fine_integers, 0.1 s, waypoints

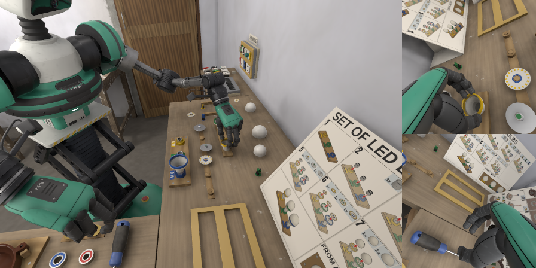R 506 -276 955, 1 0 -100, 89 45 1, 32, tips 15 23 124, 24 71 125, 6 70 125, -10 40 66, -22 39 59. L 596 187 850, 0 0 -100, -83 55 0, 36, tips 16 -21 124, 24 -71 125, 6 -73 125, -10 -40 62, -21 -39 56. Base. Camera 797 -351 1297, -40 71 -58, 89 46 -6
50603,-27604,95525,16489,26662,144,3202,1494,2338,12422,2351,7051,12547,635,7028,12550,-988,4022,6569,-2163,3923,5945,59649,18665,85020,-14886,27643,-22,3607,1571,-2074,12422,2400,-7110,12503,554,-7251,12522,-966,-4006,6222,-2059,-3944,5597,0,0,0

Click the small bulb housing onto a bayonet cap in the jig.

50631,-27528,95591,16609,26704,-46,3214,1505,2318,12424,2353,7060,12496,638,7023,12553,-989,4021,6573,-2123,3833,5867,58760,18206,88020,-14884,27637,-30,2152,1771,-5074,11522,2203,-5522,12107,556,-5461,11924,-966,-4006,5922,-2059,-3944,5397,-7,27,5
